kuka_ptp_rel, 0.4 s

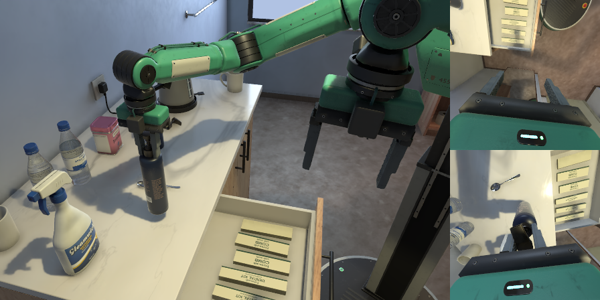R joints 36 53 -23 80 58 -101 -21, 600 -554 375, 0 0 -100, -43 90 0, 29. L joints 113 4 -111 86 -68 71 -81, 577 -90 561, 6 -4 -100, -40 91 -6, 90. Torso joints 919. Camera 951 36 850, -59 -56 -58, -69 73 0

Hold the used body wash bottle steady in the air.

R: PTP_REL {A1 -12.29, A2 5.95, A3 5.42, A4 19.64, A5 5.69, A6 -0.29, A7 21.32}
R: GRIP(24.1)
L: PTP_REL {A1 -0.43, A2 -1.96, A3 -6.85, A4 1.00, A5 -2.91, A6 -10.86, A7 29.70}
SET_torso({t1 -1.9})
